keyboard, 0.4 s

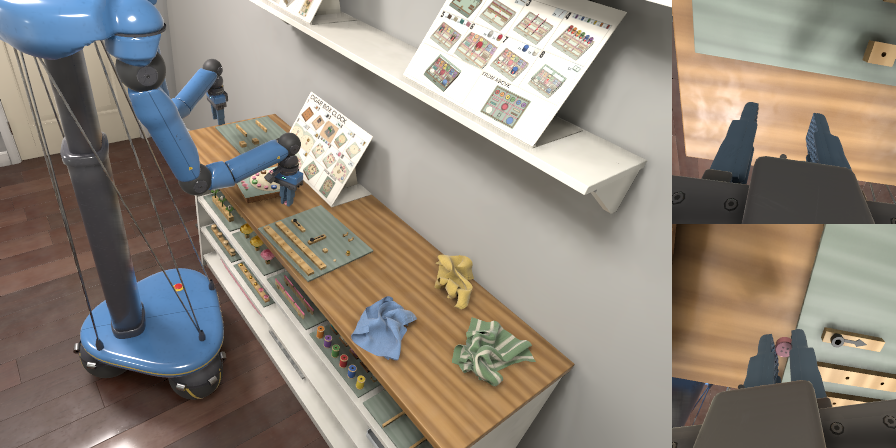R -76 992 1383, 0 100 0, 87 0 -49, 15. L -409 958 1890, 4 100 6, 55 3 -83, 44. Base. Camera 1862, 6 61 79, 100 -10 0

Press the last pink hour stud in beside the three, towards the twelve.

R> a23 f1 w95 e2 x15
